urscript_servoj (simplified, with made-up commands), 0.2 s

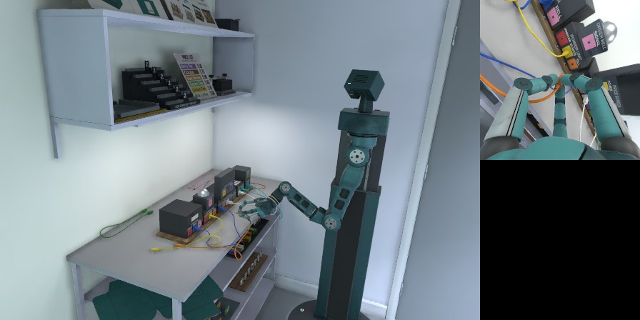R joints 89 6 116 41 -86 40, 185 -493 919, 19 -90 -40, -82 -37 44, 6, tips 0 -12 151, 9 5 151, -10 6 151. Torso joints 635. Base. Camera 1617 96 1671, -88 -37 -30, -40 92 4
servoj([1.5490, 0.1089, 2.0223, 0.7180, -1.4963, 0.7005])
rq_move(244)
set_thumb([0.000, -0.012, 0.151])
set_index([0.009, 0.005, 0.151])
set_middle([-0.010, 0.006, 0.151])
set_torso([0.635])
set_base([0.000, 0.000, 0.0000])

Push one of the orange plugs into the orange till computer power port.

servoj([1.5412, 0.1087, 2.0220, 0.7109, -1.4924, 0.7044])
rq_move(255)
set_thumb([0.000, 0.002, 0.143])
set_index([-0.007, -0.004, 0.140])
set_middle([0.009, -0.007, 0.137])
set_base([-0.021, 0.000, 0.0000])
